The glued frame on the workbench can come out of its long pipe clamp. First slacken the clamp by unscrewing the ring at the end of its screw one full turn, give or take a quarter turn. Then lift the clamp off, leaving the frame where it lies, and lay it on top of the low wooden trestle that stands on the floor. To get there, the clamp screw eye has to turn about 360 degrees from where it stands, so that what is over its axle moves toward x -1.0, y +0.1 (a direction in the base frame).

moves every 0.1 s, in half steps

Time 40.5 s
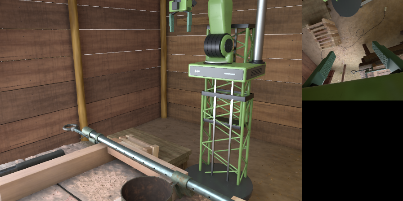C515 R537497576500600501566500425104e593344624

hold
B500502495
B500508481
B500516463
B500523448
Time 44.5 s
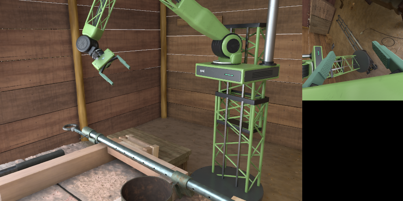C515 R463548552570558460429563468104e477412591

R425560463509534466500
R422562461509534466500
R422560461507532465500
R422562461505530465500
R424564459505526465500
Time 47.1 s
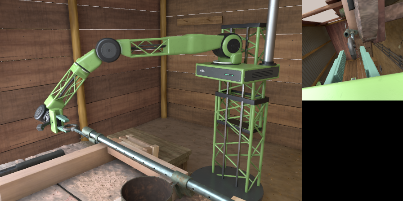C515 R407597510569500427500600500038e444517577

R518498481499500503493
R514500487
R509502492
hold
hold
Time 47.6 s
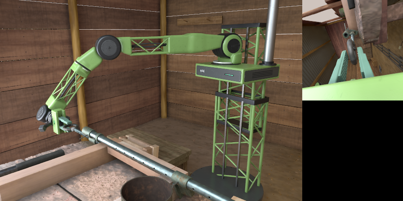C515 R411597506569500427499600500026e445514575

R500500500500500500474
hold
hold
hold
hold
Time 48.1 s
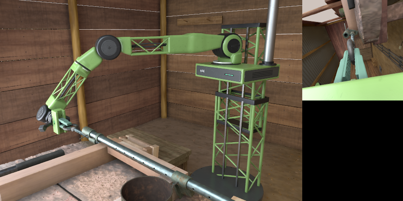C515 R411597506569500427499600500012e445514575

hold
R500500500481500521500
R500500500459500542500
R500500500448498555500
R500500500445498559500
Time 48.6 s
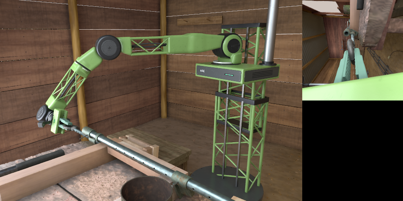C515 R411597506569500428474594476012e445514575

R500500500443500559500
R500500500443500559500
R500500500443500559500
R500500500443500559500
R500500500443500559500
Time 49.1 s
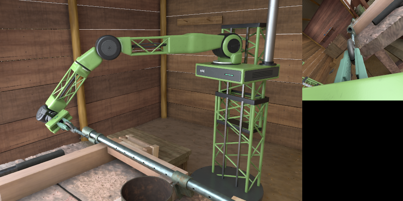C515 R411597506569500428434542438012e445514574

R500500500443500559500
R500500500443500559500
R500500500443500559500
R500500500443500559500
R500500500443500559500
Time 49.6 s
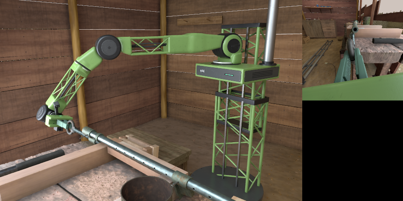C515 R411597507569500427432467435012e445514575

R500500500443500559500
R500500500443498559500
R500500500443498559500
R499500498443500559500
R500500500443500559500
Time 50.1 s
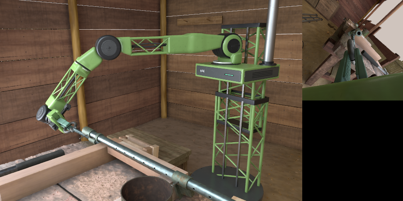C515 R411597507569500428468410469012e445514575

R500500500443500559500
R500500500443500559500
R500500500445500559500
R500498500446500556528
R500498500462500538500
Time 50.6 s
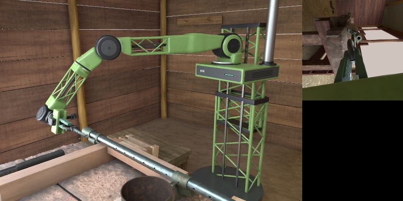C515 R411597507569500428516403515012e445514575

R500498500485500515500
hold
hold
hold
R500500500502500499540
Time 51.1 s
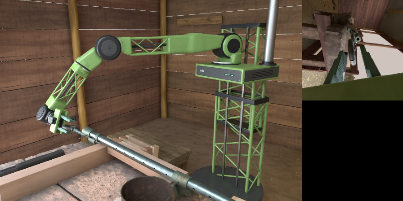C515 R411597507569500428527408526040e445514575

R500500500518500481540
R500500500540500457540
R500502500554500444500
R500500500557500441500
R500500500555500441500
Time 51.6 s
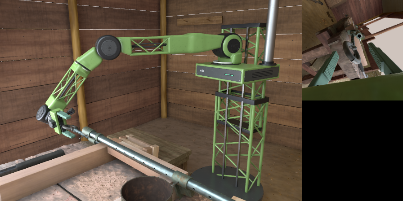C515 R411597507569500428485402486083e445514575

R500500500555500441500
R500500500557500441500
R500500500557500441500
R500500500556500439500
R500500500556500439500
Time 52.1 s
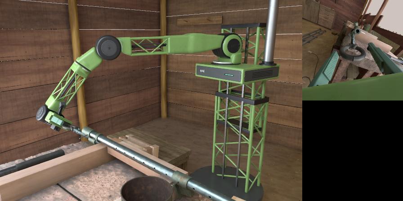C515 R411597507569500428440444443083e445514575

R500500500555500441500
R500500500555500441500
R500500500557500441500
R500500500557500441500
R500500500557500441500
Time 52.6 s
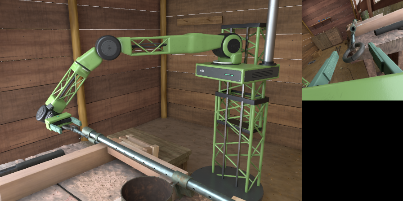C515 R411597507569500428429518432083e445514575

R500500500557500441472
R500500500557500441500
R500500500555500441500
R500500500555500441460
R500500500555500441500
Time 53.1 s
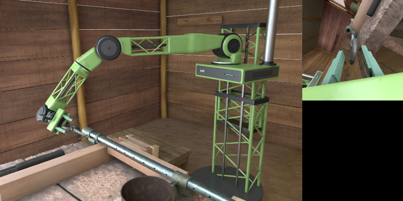C515 R411597507569500428458581460039e445514575

R500500500545500452500
R500500500524500475500
hold
R500500500
R500500500501500502466
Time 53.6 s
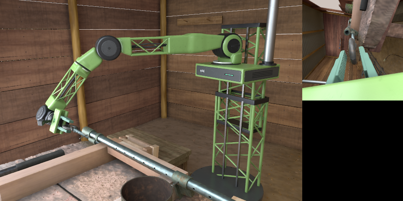C515 R411597507569500428473592473033e445514575

hold
R500500500
hold
hold
hold
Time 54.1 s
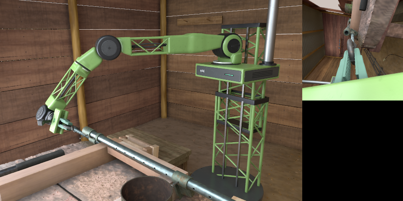C515 R411597507569501428472592474012e445514574

hold
hold
R500500500475500524500
R500500500453500548500
R500500500445500559500
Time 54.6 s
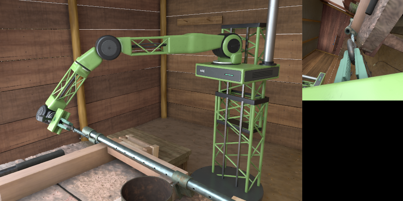C515 R411597507569500428452575455012e445514574

R500500500443500559500
R500500500443500559500
R500500500443500559500
R500500500443500559500
R500500500442500558500
